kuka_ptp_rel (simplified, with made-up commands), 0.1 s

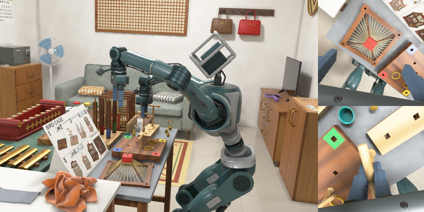R joints 112 40 -107 105 -75 84 -94, 445 -166 167, 0 -1 -100, -43 -90 1, 11. L joints 147 45 -130 80 -55 101 -126, 460 329 362, 0 0 -100, 48 -88 0, 110. Torso joints 261. Base. Camera 55 1657 689, 16 -96 -24, -98 -17 5

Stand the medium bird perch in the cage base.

R: PTP_REL {A1 0.07, A2 -1.59, A3 0.22, A4 -0.64, A5 0.57, A6 -0.28, A7 4.92}
R: GRIP(0.3)
L: PTP_REL {A1 0.02, A2 0.05, A3 -0.01, A4 0.08, A5 -0.02, A6 -0.03, A7 0.03}
